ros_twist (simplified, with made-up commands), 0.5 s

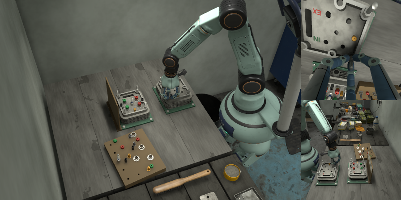R 298 -171 90, -1 0 -100, 23 97 0, 9, tips 0 -12 146, 12 6 146, -10 6 146. Base. Camera 791 885 1287, -24 -64 -73, -94 34 1

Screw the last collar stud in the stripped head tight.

twist: {linear: {x: -0.001, y: 0.001, z: -0.001}, angular: {x: -0.01, y: 0.02, z: -2.01}}
gripper: {position: 0.000}
thumb: {thumb_x: 0.000, thumb_y: 0.000, thumb_z: 0.000}
index: {index_x: 0.000, index_y: 0.000, index_z: 0.000}
middle: {middle_x: 0.000, middle_y: 0.000, middle_z: 0.000}
cmd_vel: {linear: {x: 0.000, y: 0.000}, angular: {z: 0.000}}
